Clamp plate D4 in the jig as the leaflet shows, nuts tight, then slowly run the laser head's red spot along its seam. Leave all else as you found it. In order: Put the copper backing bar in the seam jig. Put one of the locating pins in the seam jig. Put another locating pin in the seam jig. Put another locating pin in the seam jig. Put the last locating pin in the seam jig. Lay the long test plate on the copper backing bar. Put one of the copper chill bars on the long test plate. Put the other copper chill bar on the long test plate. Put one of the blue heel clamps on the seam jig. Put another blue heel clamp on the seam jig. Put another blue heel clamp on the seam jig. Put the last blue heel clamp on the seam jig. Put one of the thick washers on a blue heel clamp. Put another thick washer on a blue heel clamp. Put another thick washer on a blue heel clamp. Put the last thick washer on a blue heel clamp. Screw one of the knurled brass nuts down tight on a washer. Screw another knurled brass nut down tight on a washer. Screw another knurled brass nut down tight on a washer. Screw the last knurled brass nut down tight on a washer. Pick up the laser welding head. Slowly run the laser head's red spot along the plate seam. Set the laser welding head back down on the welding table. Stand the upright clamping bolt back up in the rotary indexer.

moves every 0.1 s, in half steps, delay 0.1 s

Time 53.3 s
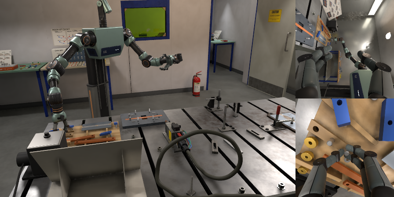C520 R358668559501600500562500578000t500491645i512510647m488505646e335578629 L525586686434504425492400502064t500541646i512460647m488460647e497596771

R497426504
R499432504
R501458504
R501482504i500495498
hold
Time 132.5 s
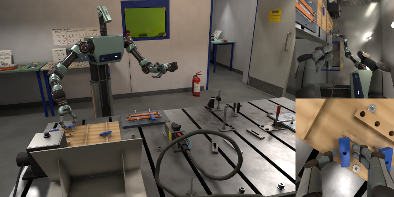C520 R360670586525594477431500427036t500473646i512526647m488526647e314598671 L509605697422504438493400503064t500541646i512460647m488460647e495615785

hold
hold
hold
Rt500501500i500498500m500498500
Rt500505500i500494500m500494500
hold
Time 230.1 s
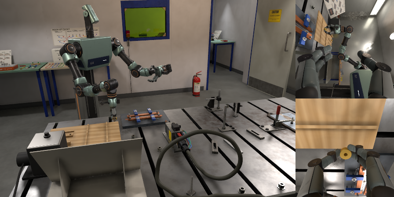C520 R441656584500600500471500596019t500482645i512515646m488521646e381618632 L500605668434504425492400502064t500541646i512460647m488460647e471615752

R608498555498458500500
R610498555498458500500
R600500552500462498500
R583504543500468498500
R545502524500482498500
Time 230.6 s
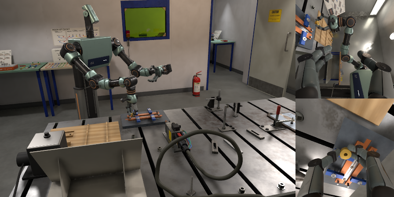C520 R471656598500600500437500577019t500482645i512515646m488521646e403606640 L500605668434504425492400502064t500541646i512460647m488460647e471615752

R515498508
hold
hold
hold
hold
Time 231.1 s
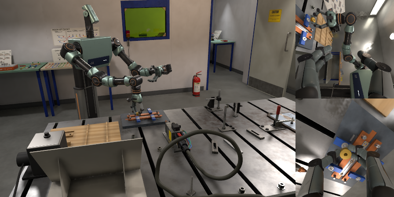C520 R477656601500600500431500572019t500482645i512515646m488521646e407601640 L500605668434504425492400502064t500541646i512460647m488460647e471615752

R496498499
hold
R494498499
R496498499
hold
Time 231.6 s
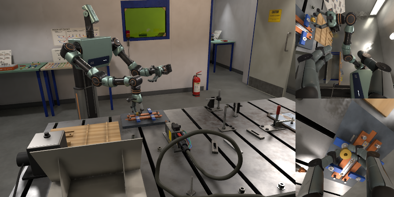C520 R477657601500600500431500572019t500482645i512515646m488521646e407602640 L500605668434504425492400502064t500541646i512460647m488460647e471615752

hold
R496504497
R495508495
R495508495
R496504499
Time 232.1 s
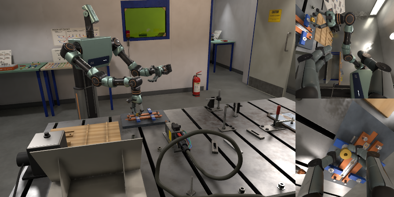C520 R477658601500600500431500572019t500482645i512515646m488521646e407601640 L500605668434504425492400502064t500541646i512460647m488460647e471615752

R496504501
R496504501500500502500
R496504499
R498504500t500519491i500488495m500482493
hold
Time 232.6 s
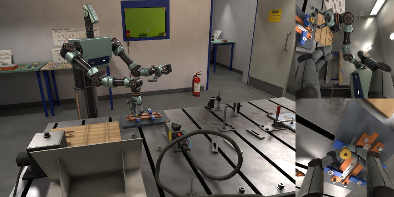C520 R477660600499600500431500572019t500482645i512515646m488521646e407601639 L500605668434504425492400502064t500541646i512460647m488460647e471615752

R498502502
R498500502
hold
hold
R500500502500546498500t500521490i500486494m500480492
R501500504498592498500t500522490i500485494
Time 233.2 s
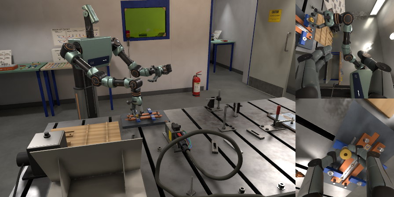C520 R477660600499600500431500572019t500482645i512515646m488521646e407601639 L500605668434504425492400502064t500541646i512460647m488460647e471615752

R501500504498614500500
R502500502500616500500
R502500500500618498500
R502500500498618498500
R502500500498614500500
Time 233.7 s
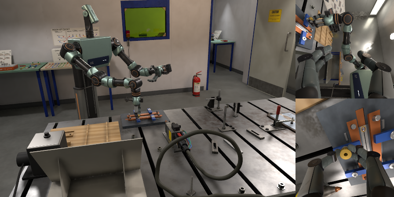C520 R476661601499600500519500598019t500482645i512515646m488521646e407601639 L500605668434504425492400502064t500541646i512460647m488460647e471615752

R502500498498618500500
R502500498498616498500
R501500496498614498500
R501500496498616500500
R501500496498616500500
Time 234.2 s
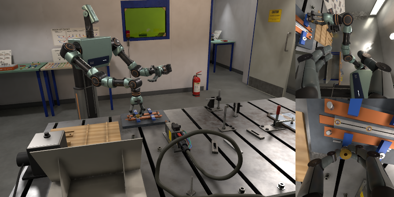C520 R476661602500600500595500532018t500482645i512515646m488520646e407602640 L500605668434504425492400502064t500541646i512460647m488460647e471615752

R499500496498616500500
R497500496498614500500
R497500496500616500500
R497500496500618500500
R495500495498614500500
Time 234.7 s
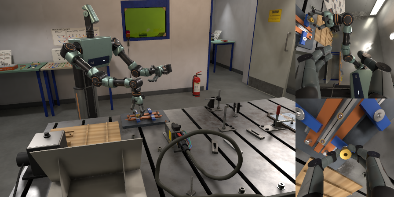C520 R477661602500600500582500442018t500482645i512515646m488520646e407602640 L501605668434504425492400502064t500541646i512460647m488460647e471615752

R494500497498616500500
R494500497500616500500
R492500497500618500500
R492500499500618500500
R492500499500616500500
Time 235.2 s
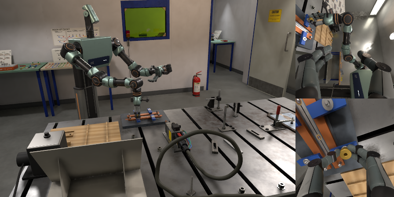C520 R478661602500600500480500402018t500482645i512515646m488520646e407601640 L501605668434504425492400502064t500541646i512460647m488460647e471615752

R494500501500614500500
R494500501500616500500
R494498503500616500500
R494498503502618500500
R496498503502614500500
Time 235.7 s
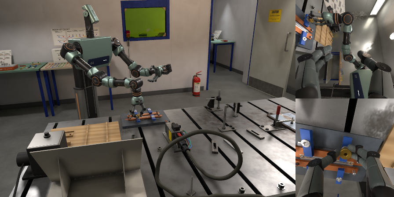C520 R478661601500600499405500469018t500482645i512515646m488520646e407601640 L500605668434504425492400502064t500541646i512460647m488460647e471615752

R496498503500582500500
R497498506500538500500
hold
hold
Rt500520491i500487495m500482493
